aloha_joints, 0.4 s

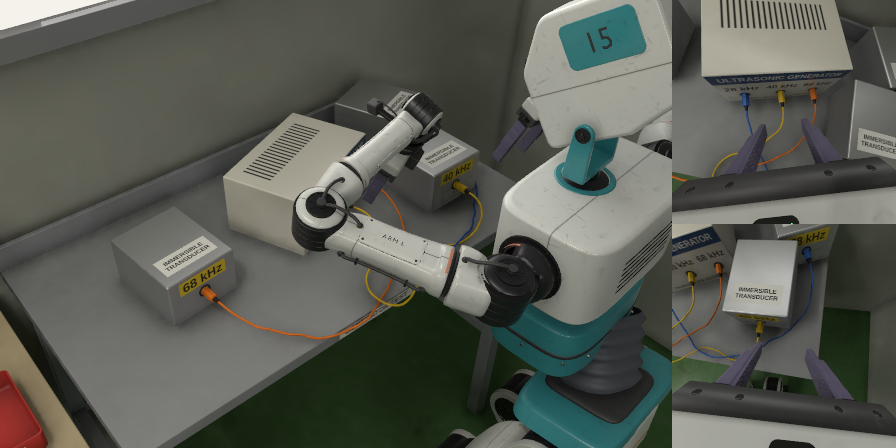R joints 140 75 -110 140 -78 82 -109, 356 -242 999, 38 12 -92, -6 -99 -15, 80. L joints 102 30 -80 114 -100 94 -77, 476 72 999, 44 -6 -89, 31 -93 21, 64. Torso joints 287. Base. Camera -346 981 1919, 55 -53 -64, -69 -72 0
[1.782, 0.524, -1.403, 1.983, -1.744, 1.638, -1.335, 0.50, 2.442, 1.302, -1.926, 2.452, -1.359, 1.437, -1.909, 0.62, 0.287, 0.000, 0.000, 0.000]

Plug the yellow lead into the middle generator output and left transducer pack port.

[1.797, 0.516, -1.390, 2.006, -1.721, 1.659, -1.306, 0.50, 2.455, 1.352, -1.912, 2.448, -1.342, 1.486, -1.961, 0.62, 0.287, 0.000, 0.000, 0.000]
